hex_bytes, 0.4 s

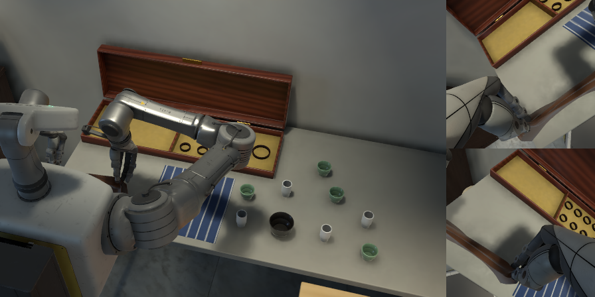R -295 1240 1074, -12 87 -49, 20 50 84, 0, tips 17 42 134, 25 55 136, 6 54 134, -11 51 132. L -501 1240 1124, -12 86 -49, -21 -50 -84, 0, tips 17 -41 135, 25 -53 135, 8 -55 135, -11 -51 132. Base. Camera 1382, 1 72 70, 100 -2 0

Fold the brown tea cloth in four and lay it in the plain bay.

80487A84185B8037FAFFF8008008008008008008008008008008008007F77878327CA7F67F5FFF800800800800800800800800800800800800800800800
